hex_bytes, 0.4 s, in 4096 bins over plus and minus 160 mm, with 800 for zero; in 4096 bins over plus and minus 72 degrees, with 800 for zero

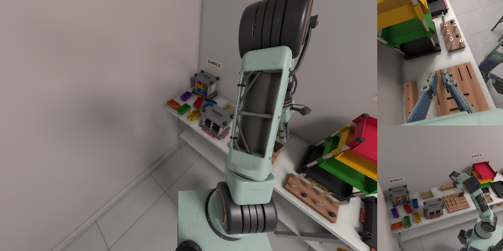R 465 515 343, 38 86 -34, -70 2 -72, 18. Base. Camera 647, 0 78 63, 100 0 0

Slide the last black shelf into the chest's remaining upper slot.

7E67F484D7EB8017FDDE9800800800
